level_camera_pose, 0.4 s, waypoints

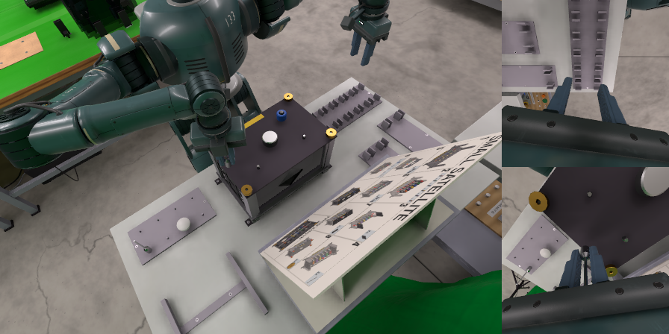R -118 537 362, 0 100 0, 100 0 9, 15. L 257 526 686, 0 100 0, -38 0 93, 42. Base. Camera 763, -9 84 53, 99 11 0
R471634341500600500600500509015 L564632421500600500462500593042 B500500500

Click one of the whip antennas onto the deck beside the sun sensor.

R507622356500600500600500509000 L564632422500600500462500593042
